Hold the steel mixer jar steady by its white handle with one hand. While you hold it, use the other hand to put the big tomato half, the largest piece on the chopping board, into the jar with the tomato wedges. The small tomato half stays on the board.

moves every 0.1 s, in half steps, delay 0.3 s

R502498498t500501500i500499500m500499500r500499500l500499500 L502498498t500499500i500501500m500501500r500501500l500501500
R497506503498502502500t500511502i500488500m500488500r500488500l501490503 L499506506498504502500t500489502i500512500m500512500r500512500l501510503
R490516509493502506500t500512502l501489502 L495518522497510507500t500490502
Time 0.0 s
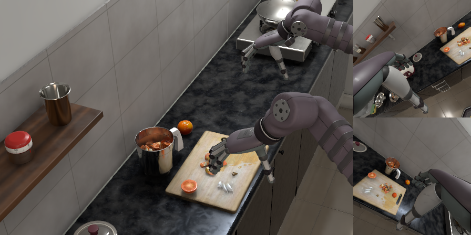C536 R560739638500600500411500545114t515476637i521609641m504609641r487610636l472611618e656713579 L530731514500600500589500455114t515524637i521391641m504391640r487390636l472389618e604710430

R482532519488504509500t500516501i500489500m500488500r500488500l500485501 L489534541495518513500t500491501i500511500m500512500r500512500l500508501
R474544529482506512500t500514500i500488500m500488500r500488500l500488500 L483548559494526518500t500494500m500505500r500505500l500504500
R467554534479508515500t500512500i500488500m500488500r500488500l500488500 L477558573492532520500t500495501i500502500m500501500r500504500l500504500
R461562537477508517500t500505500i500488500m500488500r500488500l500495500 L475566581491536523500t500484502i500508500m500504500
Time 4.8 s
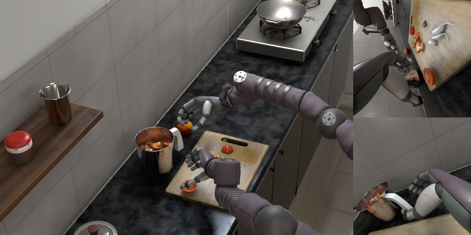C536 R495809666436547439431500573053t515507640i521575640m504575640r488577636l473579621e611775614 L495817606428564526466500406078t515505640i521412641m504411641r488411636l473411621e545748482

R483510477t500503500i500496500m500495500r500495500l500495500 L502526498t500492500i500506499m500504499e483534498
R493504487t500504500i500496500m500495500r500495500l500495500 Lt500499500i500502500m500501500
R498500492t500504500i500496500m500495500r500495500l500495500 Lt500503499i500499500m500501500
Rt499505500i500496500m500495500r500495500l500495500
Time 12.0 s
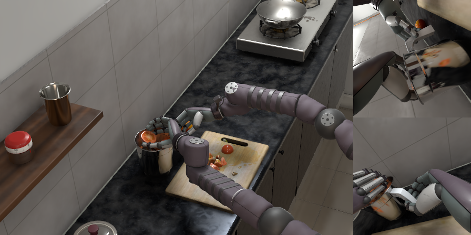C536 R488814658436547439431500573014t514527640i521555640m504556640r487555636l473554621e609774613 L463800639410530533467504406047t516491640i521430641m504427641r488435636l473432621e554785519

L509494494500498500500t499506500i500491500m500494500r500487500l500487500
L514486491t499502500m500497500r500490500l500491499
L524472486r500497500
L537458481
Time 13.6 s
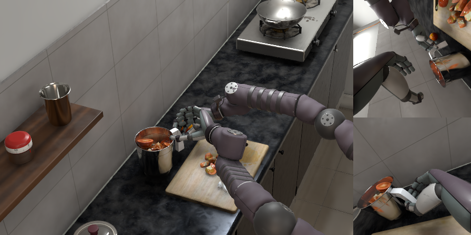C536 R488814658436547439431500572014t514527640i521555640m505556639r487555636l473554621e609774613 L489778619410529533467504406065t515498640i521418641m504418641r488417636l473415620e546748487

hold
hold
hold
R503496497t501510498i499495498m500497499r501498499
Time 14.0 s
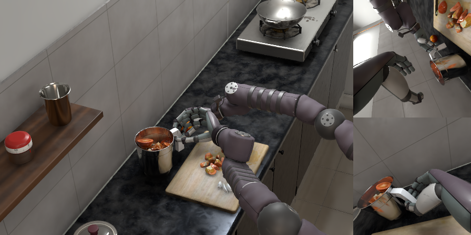C536 R488814658436547439431500573014t515527640i521555640m505556639r487555636l473554621e609774613 L493776614410529532467504406065t515498640i521418641m504418641r488417636l473415620e547743481

Rt500499500i500499500m500499500r500499500
R504494499t500498500i500502500m500502500r500502500l500502500
R506494501t500496500i500504500m500505500r500505500l500505500
R512490506t500491500i500511500m500510500r500512500l500512500
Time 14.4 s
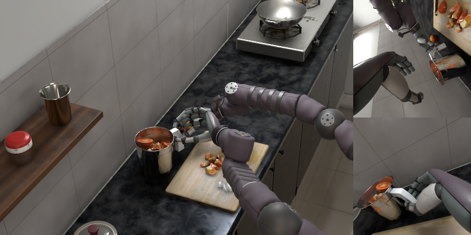C536 R488814658436547439431500573014t514526640i521556640m505556639r487555636l473554621e609774613 L493776614410529532467504406065t515498640i521418641m504418641r488417636l473415620e548743481

R517488513t501479499i500522500m500516500r500521500l500525500
R530478522t501480500i500521500m500520501r500517500l500522500
R542466533t500487500m500515501r500513500l500514500
R558448548t500496500i500505500r500507500l500507499 L501496496
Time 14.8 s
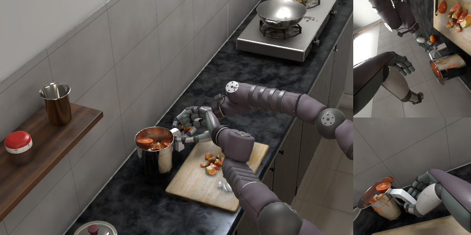C536 R489813659436547439431500573030t514518640i521564640m505563640r487564636l473563621e610774613 L493776614410529532467504406065t515498640i521418641m504418641r488417636l473415620e548743481

R567434559
R569428560
R561426554l500501500
R547440536e473520488
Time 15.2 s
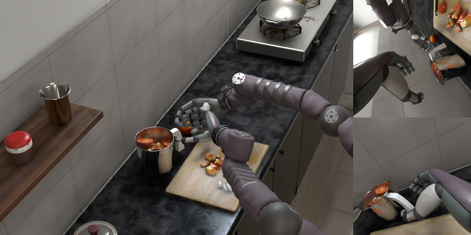C536 R496807666436547439431500573064t515502640i521581640m504581641r487581636l473584621e612772615 L493776614410529532467504406065t515498640i521418641m504418641r488417636l473415620e548743481

R533458521e473520488
R525470513e491508498
R518476508e500504502
hold
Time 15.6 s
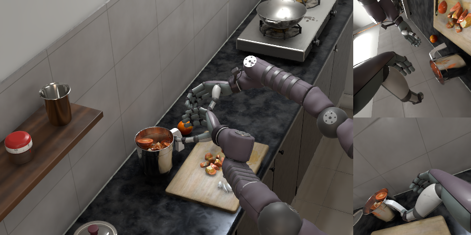C536 R505796675436547439431500573064t515502640i521582640m504581641r487582636l473585620e611774614 L493776614410529532467504406065t515498640i521418641m504418641r488417636l473415620e548743481

hold
hold
hold
hold
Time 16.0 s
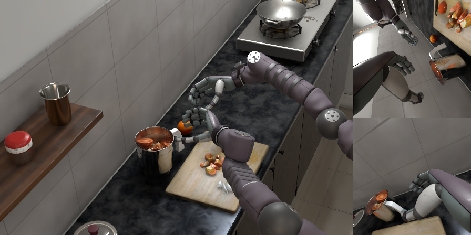C536 R508793677436547439431500573064t515502640i521582640m504581641r487582636l473585620e611775614 L493776614410529532467504406065t515498640i521418641m504418641r488417636l473415620e548743481

hold
hold
hold
hold
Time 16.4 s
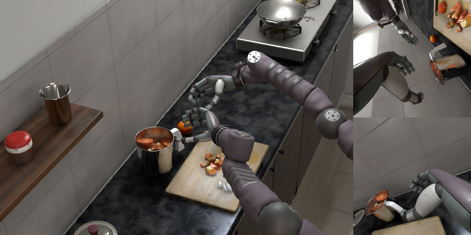C536 R508793677436547439431500573064t515502640i521582640m504581641r487582636l473585620e611775614 L493776614410529532467504406065t515498640i521418641m504418641r488417636l473415620e548743481

hold
hold
hold
hold
